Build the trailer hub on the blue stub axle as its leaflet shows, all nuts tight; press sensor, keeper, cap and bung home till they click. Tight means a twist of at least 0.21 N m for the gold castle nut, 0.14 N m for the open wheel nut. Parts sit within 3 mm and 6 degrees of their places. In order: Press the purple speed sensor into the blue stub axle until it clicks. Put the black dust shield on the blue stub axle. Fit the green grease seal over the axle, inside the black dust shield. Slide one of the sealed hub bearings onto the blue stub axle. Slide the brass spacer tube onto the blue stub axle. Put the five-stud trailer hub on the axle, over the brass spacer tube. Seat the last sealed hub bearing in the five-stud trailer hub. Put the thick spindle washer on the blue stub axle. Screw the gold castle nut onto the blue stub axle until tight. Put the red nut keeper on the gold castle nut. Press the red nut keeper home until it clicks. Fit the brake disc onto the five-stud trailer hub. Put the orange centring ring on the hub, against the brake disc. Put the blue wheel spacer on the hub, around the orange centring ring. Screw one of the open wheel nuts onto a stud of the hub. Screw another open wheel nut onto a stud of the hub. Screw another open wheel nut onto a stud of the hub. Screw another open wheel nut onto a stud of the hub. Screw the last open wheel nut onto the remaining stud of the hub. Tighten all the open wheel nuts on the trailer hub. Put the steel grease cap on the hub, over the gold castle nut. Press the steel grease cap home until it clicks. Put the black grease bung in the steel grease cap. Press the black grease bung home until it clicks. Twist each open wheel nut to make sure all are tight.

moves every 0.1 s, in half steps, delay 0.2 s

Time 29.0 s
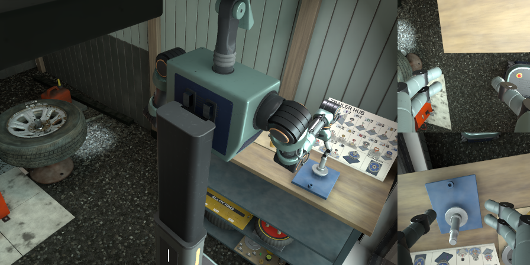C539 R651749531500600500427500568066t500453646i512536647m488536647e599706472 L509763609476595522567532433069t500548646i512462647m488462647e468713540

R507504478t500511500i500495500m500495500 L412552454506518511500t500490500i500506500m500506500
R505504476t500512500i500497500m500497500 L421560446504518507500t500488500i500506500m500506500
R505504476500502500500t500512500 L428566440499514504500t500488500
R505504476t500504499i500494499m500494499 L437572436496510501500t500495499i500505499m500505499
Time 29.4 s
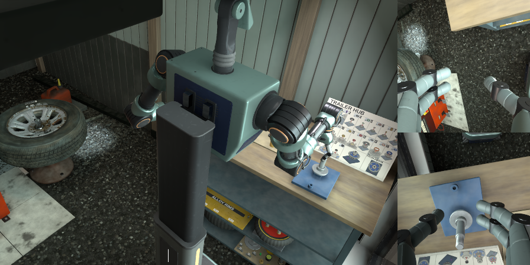C539 R652750527500600500427500569044t500465646i512526647m488526647e600707469 L489774601471591530555542428046t500536646i512474647m488474647e450709531

R507504478t500516495i500485496m500485496 L445574434495508497500t500483495i500514496m500514496
R506504478t500507498i500496499m500496499 L452578429493504495500t500495499i500503499m500503499
R506504478t500500501i500505501m500505501 L460578429492502493500t500485495i500508497m500508497
R505504476500502500500 L469580425492498493500t500504502i500493502m500493502
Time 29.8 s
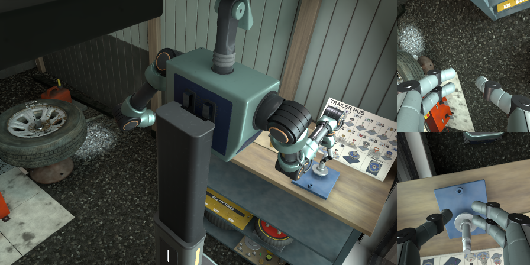C539 R653751523500600500428500570021t500479643i512516645m488516645e600709465 L476790588473592530550540423022t500522644i512483645m488483645e440705520

R506504478 L475580422492496491500
R504504481 L485576419490492490500
R504504481 L490576414490490490500
R504502483502502500500 L500572414490490490500
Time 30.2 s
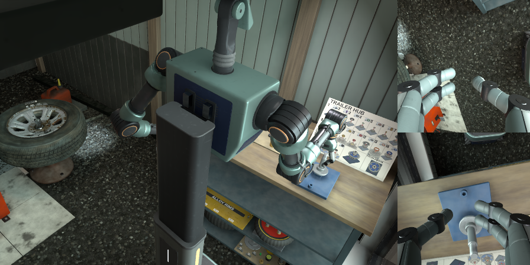C539 R654753518500600500429500570031t500476645i512524646m488524646e601710462 L470807572478595524553532421026t500522645i512479646m488479646e440705510

R505502485 L507572410489490488500
R503502487 L517566410489490488500
R501502487 L523560409489488488500
R502500489 L527552416492490490500
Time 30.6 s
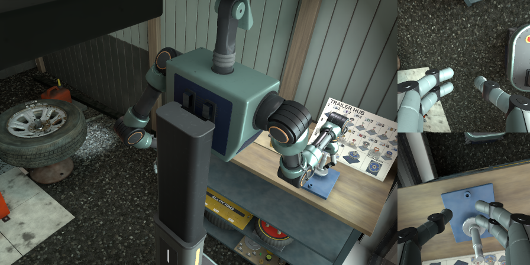C539 R655753515500600500429500571031t500475645i512524646m488524646e602711458 L470823554484598515561522424030t500524645i512477647m488477647e446708502

L524540431492492491500
R501498496 L517526455495494495500
L506510482
R498498498 L501502496500500498500
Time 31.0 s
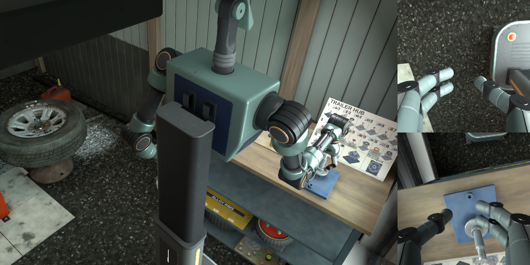C539 R655754514500600500429500571031t500475645i512524646m488524646e602712457 L475833537489599508567513427030t500524645i512477647m488477647e453711496

hold
hold
hold
hold
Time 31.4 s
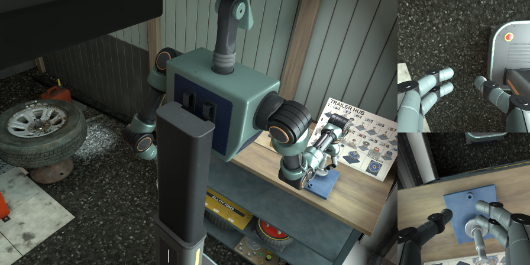C539 R655754514500600500429500571032t500475645i512524646m488524646e602712457 L476834536490599507567512427030t500524645i512477647m488477647e454711495

hold
R497498497 L498496498
R497496497
hold
R500498498
hold
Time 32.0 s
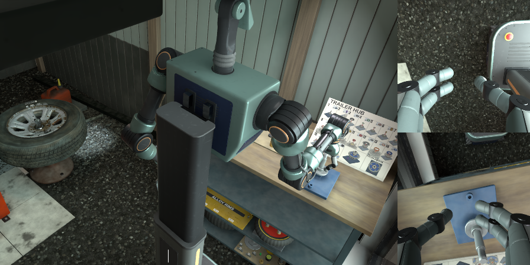C539 R655754514500600500429500571032t500475645i512524646m488524646e602712456 L476834536490599507567512427030t500524645i512477647m488477647e454711495

hold
B503505501
B509514502
B515524504
R496498509498500500500 B521533505
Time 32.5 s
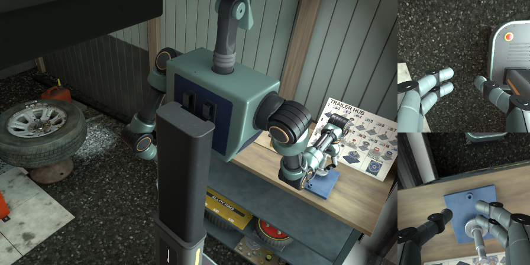C539 R655754514500600501429500571032t500475645i512524646m488524646e602712457 L476834536490599507568512427030t500524645i512477647m488477647e454711496

B525540507
B530548508
B532552508
B535556509
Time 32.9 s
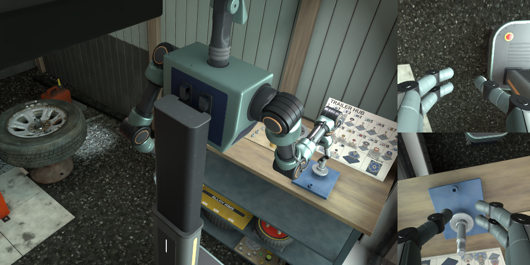C539 R650754530500600500428500570032t500475645i512524646m488524646e598712473 L471834550490599507569512428030t500524645i512477647m488477647e449711509

B536557509
B537559510
R498498498 B536558510
B534555509
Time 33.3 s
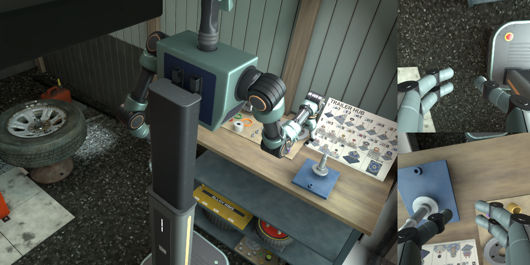C539 R641754560500600500426500568032t500475645i512524646m488524646e591712501 L461834575490599507570512430030t500524645i512477647m488477647e441711533

B533552508
L499498496 B530547507
B525540507
B520532506
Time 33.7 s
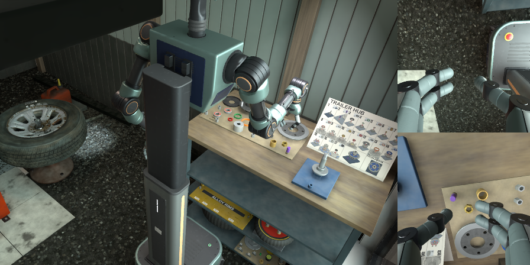C539 R630754590500600500425500566032t500475645i512524646m488524646e582712529 L450834600490599506572512432030t500524645i512477647m488477647e431711558

B514523504
B508513502
hold
hold
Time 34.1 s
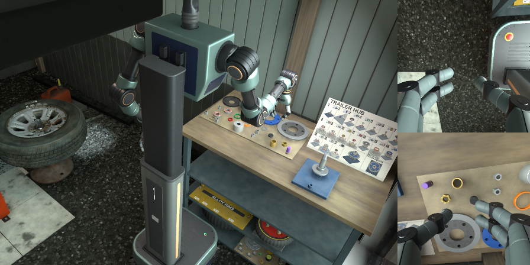C539 R623754609500600500424500565032t500475645i512524646m488524646e576712546 L443834616490599506573511433030t500524645i512477647m488477647e425711572

hold
hold
hold
hold
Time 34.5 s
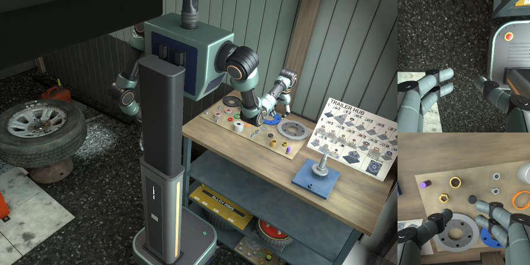C539 R624754608500600500424500565032t500475645i512524646m488524646e576712547 L443834616490599506573512433030t500524645i512477647m488477647e425711573

hold
hold
hold
hold
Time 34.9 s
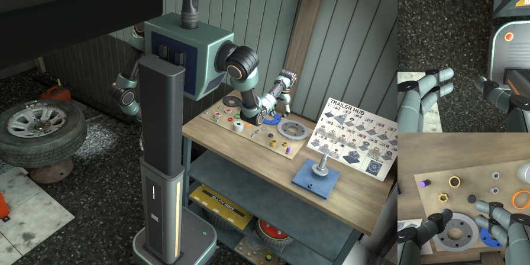C539 R623754609500600500424500564032t500475645i512524646m488524646e576712548 L443834617490599506573512433030t500524645i512477647m488477647e425711574

R511516483500502500500
R522534471500504500500
R533550456500506500500
R538558447500506500500
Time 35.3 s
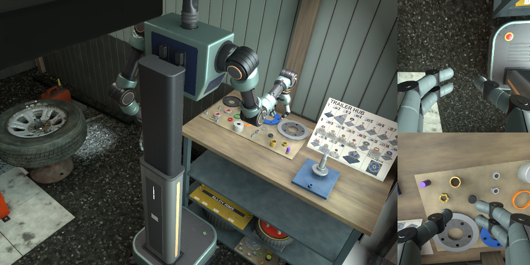C539 R624755608500600500424500565032t500475645i512524646m488524646e576712547 L443834616490599506573512433030t500524645i512477647m488477647e425711574

R543564442500508500500
R543566442502508500500
R541564444502508498500
R538560449500506498500
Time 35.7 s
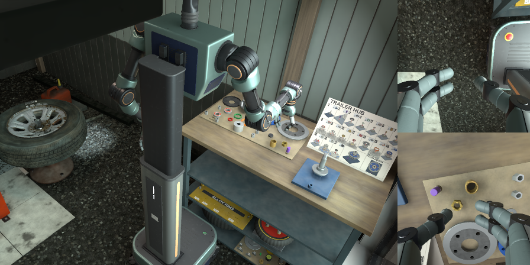C539 R632767598499600500427500568032t500475645i512524646m488524646e581712538 L443834616490599506573512433030t500524645i512477647m488477647e425711574

R533550456500506500500
R526536468
R513518483
hold
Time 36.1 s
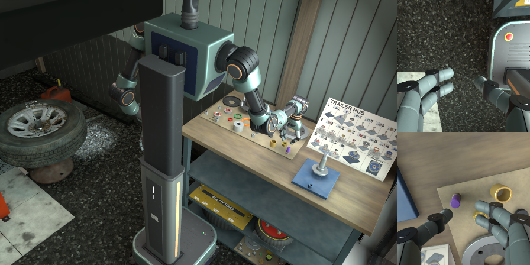C539 R640780587500600500430500572032t500475645i512524646m488524646e585711531 L443834616490599506573512433030t500524645i512477647m488477647e425711574

R498498498500500498500
hold
hold
hold
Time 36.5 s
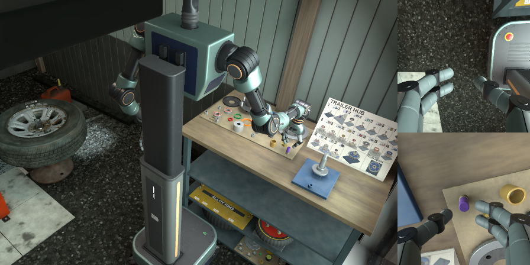C539 R642783585500600500431500572032t500475645i512524646m488524646e586711530 L443834616489599506573512433030t500524645i512477647m488477647e425711574

hold
R499514496
R501530496
R501536496
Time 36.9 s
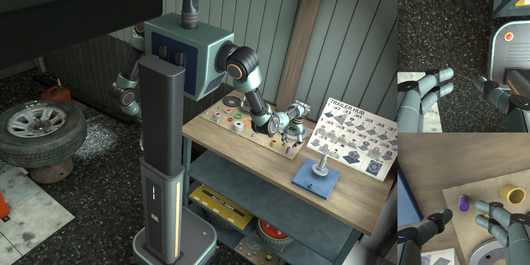C539 R642783585500600500431500572032t500475645i512524646m488524646e586711530 L443834616490599506573512433030t500524645i512477647m488477647e425711574

R502530498
R500518498
hold
hold
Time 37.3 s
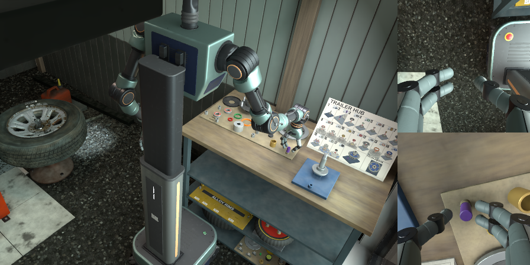C539 R643790585500600500431500572032t500475645i512524646m488524646e586711532 L443834616490599506573512433030t500524645i512477647m488477647e425711574

hold
R498498498
Rt500504500i500496500m500496500
hold
Rt500505500i500495500m500495500
Rt500504500i500495500m500495500
